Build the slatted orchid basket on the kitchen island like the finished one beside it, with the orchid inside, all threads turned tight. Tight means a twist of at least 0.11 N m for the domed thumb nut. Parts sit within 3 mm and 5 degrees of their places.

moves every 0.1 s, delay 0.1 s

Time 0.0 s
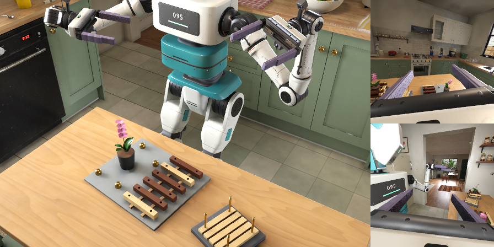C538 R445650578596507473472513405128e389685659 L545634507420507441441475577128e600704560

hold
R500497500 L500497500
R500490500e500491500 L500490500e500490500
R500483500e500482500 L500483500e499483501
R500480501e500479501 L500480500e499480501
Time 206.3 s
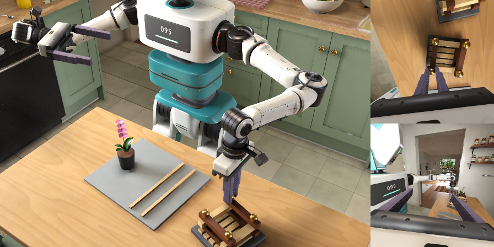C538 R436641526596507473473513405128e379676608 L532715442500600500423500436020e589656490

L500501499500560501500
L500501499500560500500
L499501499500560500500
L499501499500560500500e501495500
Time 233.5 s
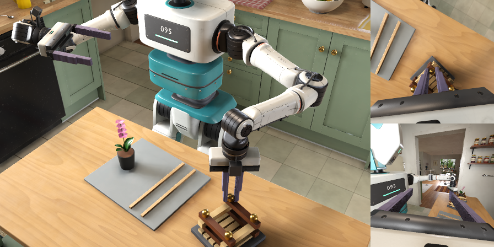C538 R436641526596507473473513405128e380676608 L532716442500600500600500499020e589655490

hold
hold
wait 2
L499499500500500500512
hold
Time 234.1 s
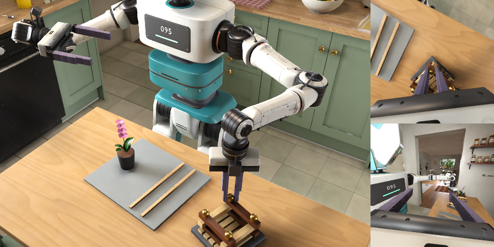C538 R436641526596507473473513405128e379676608 L532716442500600500600500498032e589655490

hold
hold
L501496500
L501488500
L493479502498500501540
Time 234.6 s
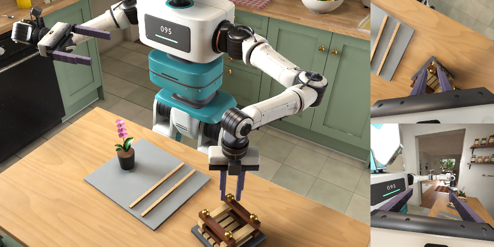C538 R436641526596507473473513405128e379676608 L532713442500600500600500498032e589655490

L481472507494502502540
L467471514490504503540
L455476520488505504540
L448481523488506505540e486495491
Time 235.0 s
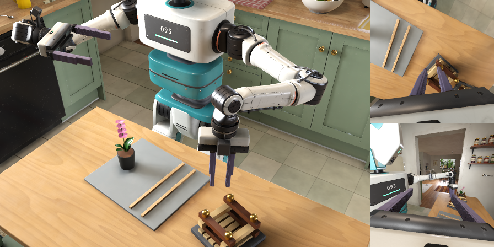C538 R436641526596507473473513405128e380676608 L519702447496599486600503493049e587653489

L445484525490507505531
L444486526493507505500
L444487527497507504500
L444488528500507503500
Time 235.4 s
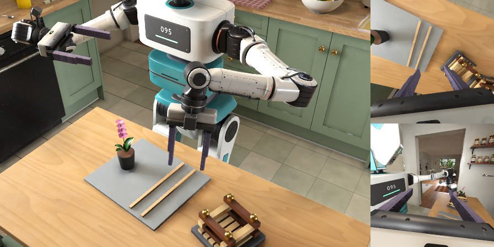C538 R436641526596507473473513405128e379676608 L495695458488596476598508482080e575652483

L445489529504507501500
L446490530507506499500
L446490531510507497500
L448493533515507494500e435482499
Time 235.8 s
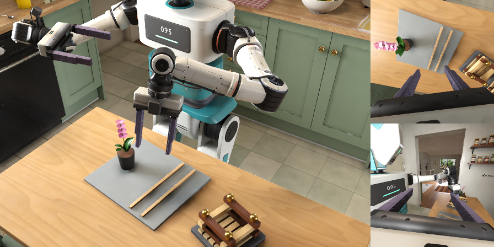C538 R436641526596507473473513405128e379676608 L471691471487598487596509473080e550650477

L450495534519507490500e434472506
L455502533521507488500e434473513
L465516532520506488500e441490516
L477529526515503491500
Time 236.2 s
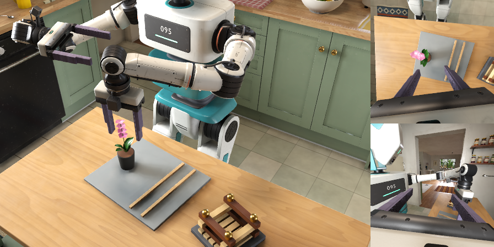C538 R436641526596507473473513405128e379676608 L452692485505598517594501466080e522640482

L491535518508501495500
L500531510503501499500
L502523506
L501514504
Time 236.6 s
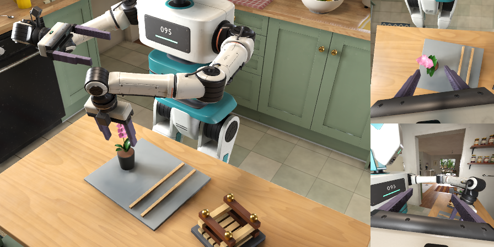C538 R436641526596507473473513405128e379676608 L450705491510596524593500464080e518647483

L500507501
L500502500
hold
hold
hold
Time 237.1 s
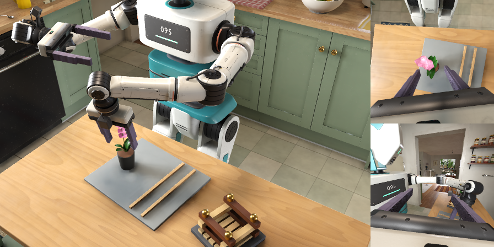C538 R436641526596507473473513405128e379676608 L450707492509597524593500464080e518648483

L501505501500501500500
L501511502500503500500
L502518504500504500500
L502522505500504500500
L502524505500503500500
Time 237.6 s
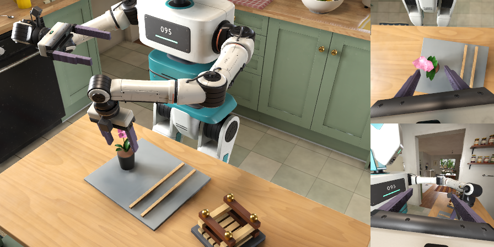C538 R436641526596507473473513405128e379676608 L450711492510597524592500461080e518651483

L502521505
L502516504
L501511503
L500506502
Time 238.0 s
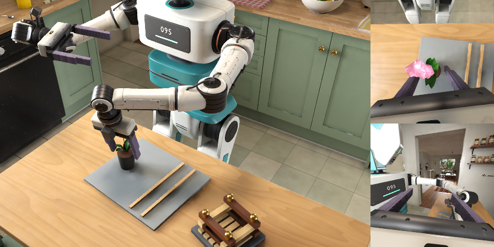C538 R436641526596507473473513405128e379676608 L451721495511597524591500458080e519656482

L500502501
hold
L500500500500500500497
L500500500500500500496
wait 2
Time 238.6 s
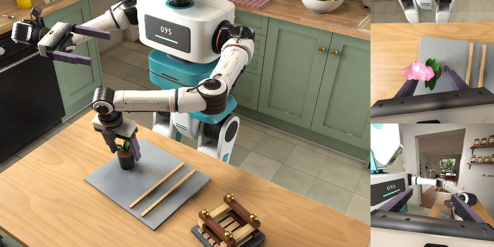C538 R436641526596507473473513405128e379676608 L451722495511597524591500458080e519656482

hold
L500500500500500500497
hold
L500500500500500500497
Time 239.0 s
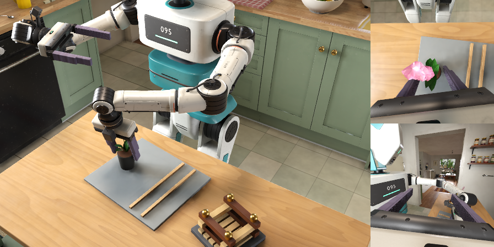C538 R436641526596507473473513405128e379676608 L451722495511597524591500458073e519656482

hold
L500500500500500500497
hold
L500500500500500500497
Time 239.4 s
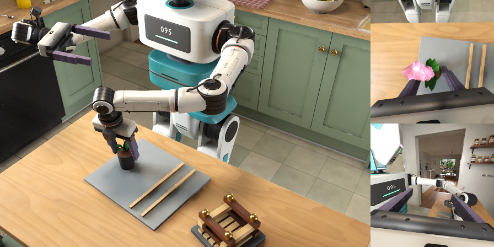C538 R436641526596507473473513405128e379676608 L451722495511597524591500458067e519656482

hold
L500500500500500500497
hold
L500500500500500500497
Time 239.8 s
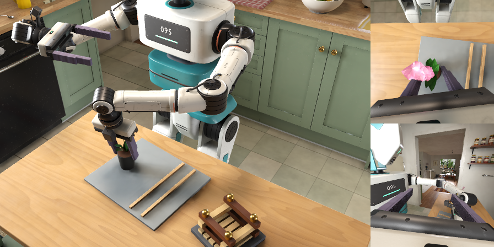C538 R436641526596507473473513405128e379676608 L451722495511597524591500458061e519656482

hold
L500500500500500500497
hold
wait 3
L500493500
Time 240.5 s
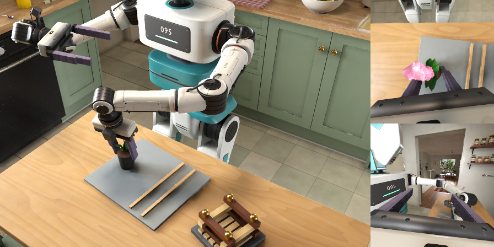C538 R436641526596507473473513405128e379676608 L451722495511597524591500458056e519656482

L500483499
L502471498500498500500
L506464495500495500500
L517465485500486500500
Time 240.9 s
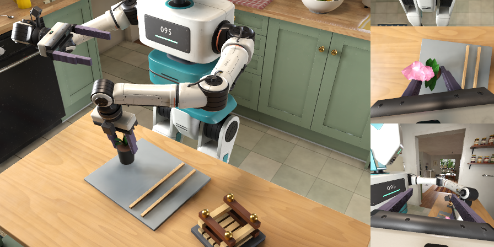C538 R436641526596507473473513405128e379676608 L452711494510597524592500461056e521651482

L529471475500476500500
L536479469500470500500
L537484467501469500500
L537488466501469499500
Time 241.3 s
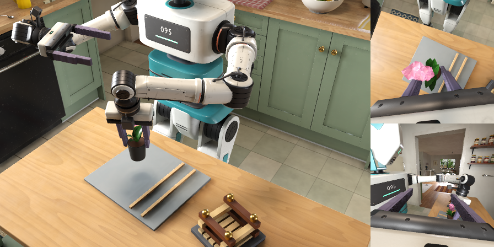C538 R436641526596507473473513405128e379676608 L467701482499597526600501502056e540647478

L538490466500468499500e548493500
L538491466500468500500
L538491466500469500500
L538492465500470499500
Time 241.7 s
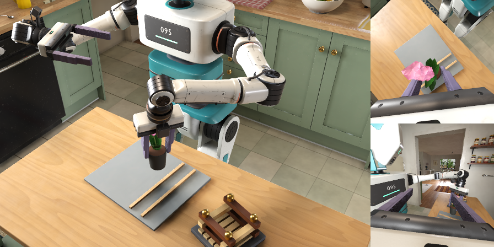C538 R436641526596507473473513405128e379676608 L483697467487597523588501548056e560646479

L538492464500469499500
L539492464500469499500
L539492464500469500500
L539493464500469500500
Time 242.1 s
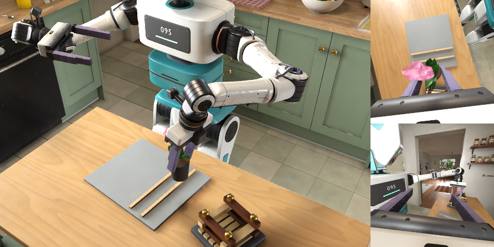C538 R436641526596507473473513405128e379676608 L500693451479597515557500582056e575646483

L539494464499469499500
L539495465499469499500
L539496465500470500500
L536499468500473500500e514497508
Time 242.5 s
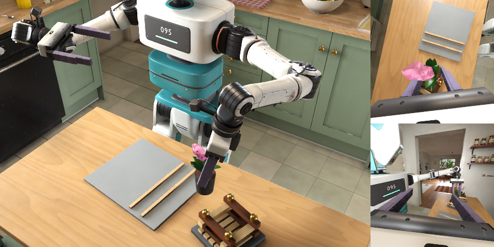C538 R436641526596507473473513405128e379676608 L518691436474597504513500599056e584646487

L531502472499476500500
L524508478499481499500
L518514483500486499500
L510515491500492500500
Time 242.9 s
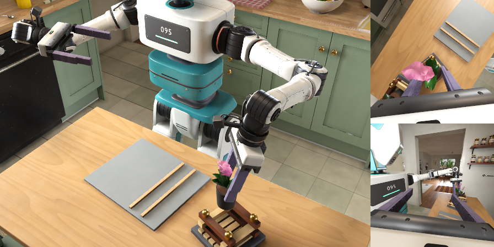C538 R436641526596507473473513405128e379676608 L529694426475597496483500599056e587646489

L503513497
L500508500
hold
hold
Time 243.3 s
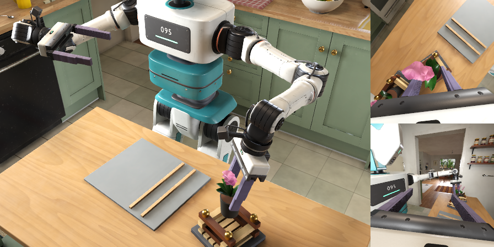C538 R436641526596507473473513405128e379676608 L530698425475597495481500598056e588647489

hold
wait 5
L500504501499500500500
L501509501
L501514500499500500500
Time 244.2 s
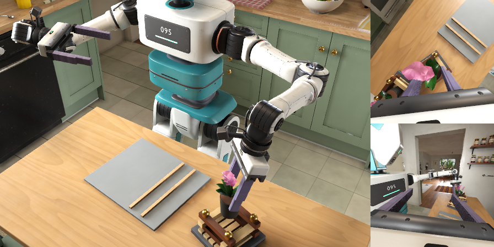C538 R436641526596507473473513405128e379676608 L530700425475597494481501598056e589648490

L500516500
L500518500
L500518500
L500518500
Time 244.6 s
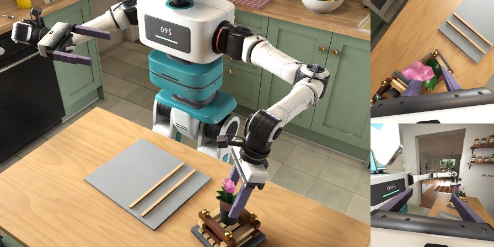C538 R436641526596507473473513405128e379676608 L530708425475597494481501598056e590650491

L500517500
L501516501
L500513500
L500510500
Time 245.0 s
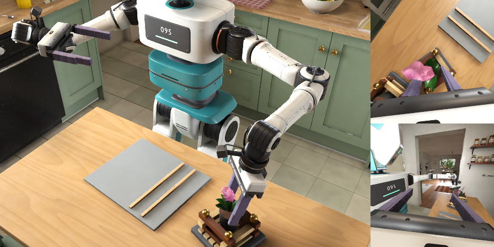C538 R436641526596507473473513405128e379676608 L530715425475597494481501598056e590651491

L500507500
L500506500
L500505500
hold
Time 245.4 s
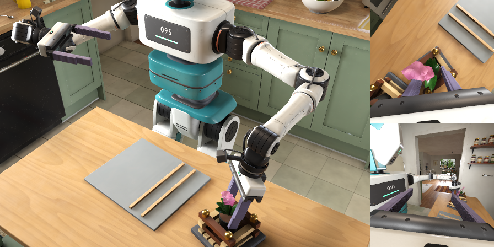C538 R436641526596507473473513405128e379676608 L530717425475597494481501598056e590652491

hold
L500502500500500500511
hold
hold
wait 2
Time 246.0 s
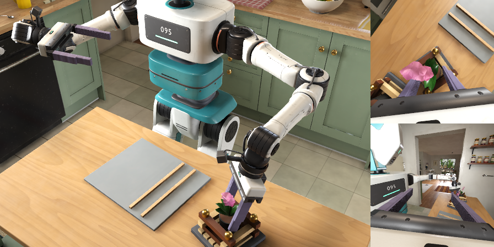C538 R436641526596507473473513405128e379676608 L530718425475597494481501598067e590652491

hold
L501496500
L503490501
L505481501500500500518
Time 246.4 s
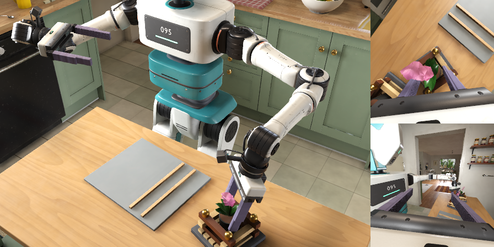C538 R436641526596507473473513405128e379676608 L530716426475597494481501598067e591652491

L507473502
L509466502
L510462503
L511459503
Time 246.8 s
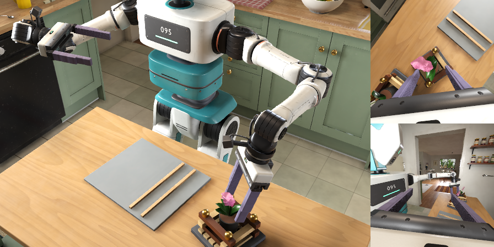C538 R436641526596507473473513405128e379676608 L534702427474596494481502598085e593649492

L511459503
L512461506
L516465511
L520471518
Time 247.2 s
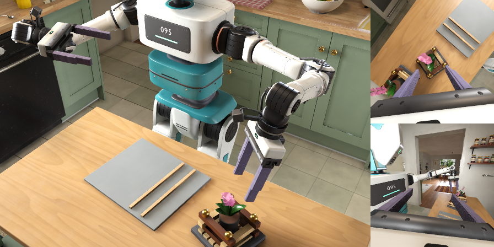C538 R436641526596507473473513405128e379676608 L540685429474596493481502598085e594647494

L522479523
L521485524
L519490522
L515494518
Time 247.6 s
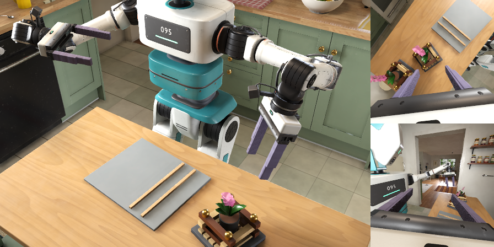C538 R436641526596507473473513405128e379676608 L549678439474596493481502598085e602648500

L510497513
L506498508
hold
hold
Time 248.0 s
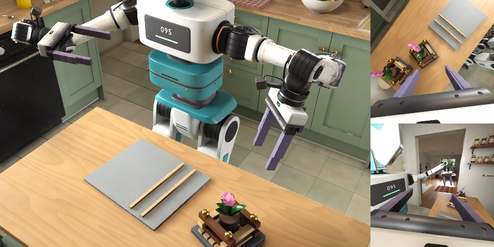C538 R436641526596507473473513405128e379676608 L552677443475596493481502598085e604648503

L500500500
hold
hold
hold
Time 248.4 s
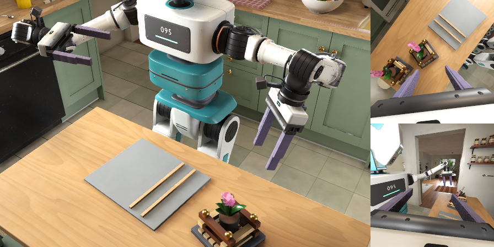C538 R436641526596507473473513405128e379676608 L552677443475597494481501598085e604648503

hold
hold
hold
hold
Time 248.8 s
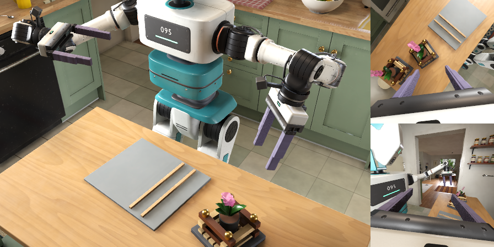C538 R436641526596507473473513405128e379676608 L552677443475597494481501598085e604648503

done
